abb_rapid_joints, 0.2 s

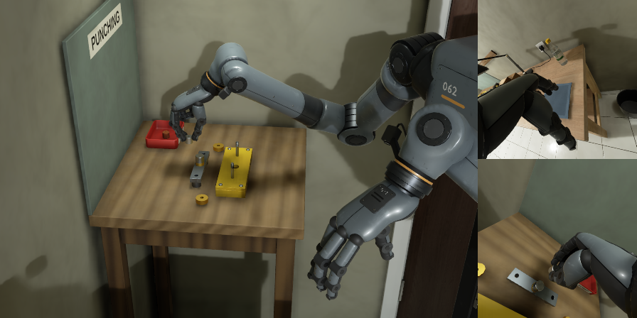R joints -5 35 29 113 25 -85 19, 449 -578 113, 1 -1 -100, 84 -54 2, 11, tips 17 31 123, 25 59 125, 6 59 125, -13 42 57. L joints 41 62 -29 142 51 -101 69, 483 147 254, 0 0 -100, -100 0 0, 96, tips 17 13 122, 29 -106 123, 6 -107 125, -18 -107 121. Torso joints 676. Base. Camera 931 685 822, -38 -78 -50, -90 44 0
T_ROB_R: MoveAbsJ [-4.8,34.9,28.9,113.1,25.3,-84.8,18.5], vmax, fine, tool0;
T_ROB_R: g_MoveTo 11.2;
T_ROB_R: Set_thumb [16.7,31.2,123.4];
T_ROB_R: Set_index [24.5,58.5,124.7];
T_ROB_R: Set_middle [5.6,59.2,124.6];
T_ROB_R: Set_ring [-13.5,42.1,56.8];
T_ROB_L: MoveAbsJ [41.4,62.1,-29.5,142.2,51.4,-100.6,69.0], vmax, fine, tool0;
T_ROB_L: g_MoveTo 96.0;
T_ROB_L: Set_thumb [17.0,12.7,122.0];
T_ROB_L: Set_index [29.1,-106.0,123.5];
T_ROB_L: Set_middle [5.6,-106.9,124.6];
T_ROB_L: Set_ring [-18.0,-107.0,121.0];
Set_torso [676.0];
Set_base [0.0,0.0,0.0];

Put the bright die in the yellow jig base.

T_ROB_R: MoveAbsJ [-12.5,29.8,31.0,124.2,24.9,-87.4,19.0], vmax, fine, tool0;
T_ROB_R: g_MoveTo 0.0;
T_ROB_R: Set_thumb [18.8,46.6,119.1];
T_ROB_R: Set_index [23.5,50.6,122.1];
T_ROB_R: Set_middle [5.6,51.4,121.3];
T_ROB_R: Set_ring [-13.3,41.4,57.5];
T_ROB_L: MoveAbsJ [41.3,62.1,-29.4,142.2,51.4,-100.5,69.0], vmax, fine, tool0;
Set_base [-0.1,0.0,0.0];
